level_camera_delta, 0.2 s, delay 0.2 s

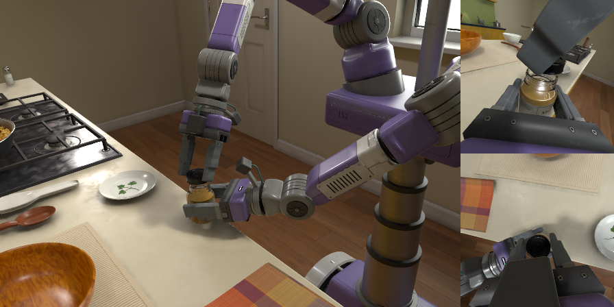R -91 394 716, -24 87 -44, -87 0 49, 49. L -98 469 725, -95 17 26, 27 0 96, 63. Camera 508, -2 44 90, 100 5 0

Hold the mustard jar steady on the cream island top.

R500509500500500500490 L500500500500500500490
